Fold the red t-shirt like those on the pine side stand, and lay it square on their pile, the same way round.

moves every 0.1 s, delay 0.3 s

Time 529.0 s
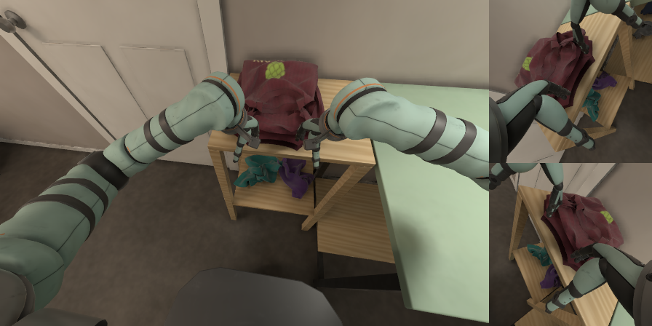C559 R537606321503599483478517596081t513490603i518589604m503590606e607570272 L497606324491598485450483415081t512511603i518411604m503410605e424591298

R504496494 L494496494
R503493494 L495494495
R502492495 L496492496
R502491495 L497490496
R502490496 L497490497e499496501
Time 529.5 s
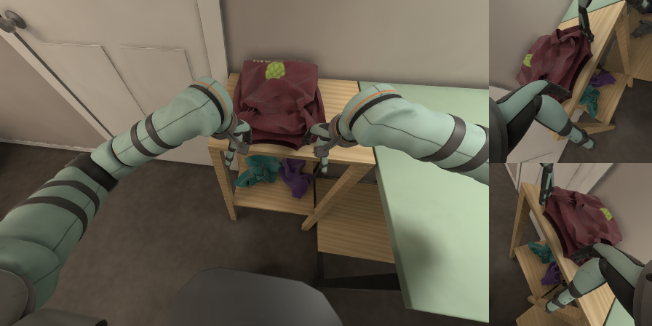C559 R540606317503599483478517596081t513490603i518589604m503590606e611569269 L493606321491598485450482415081t512511603i518411604m503410605e419590297

R501490496 L497490497e500497501
R501490497 L498490497
R501491497 L499491497
R500494498 L499494498
R499497499
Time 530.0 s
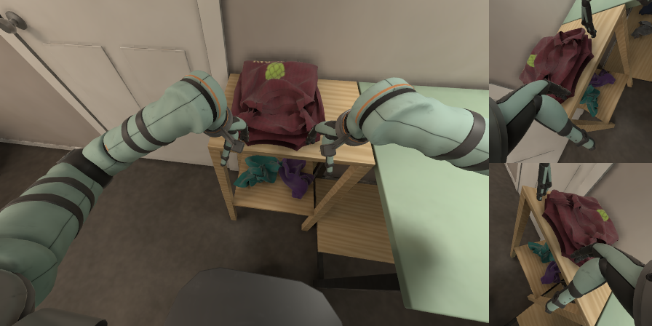C559 R542602315503598483478517596081t513490603i518589604m503590606e613566269 L491602320491598485450482415081t512511603i518411604m503410605e417587298

hold
hold
hold
Re501490501
Re503478502
Re503474502
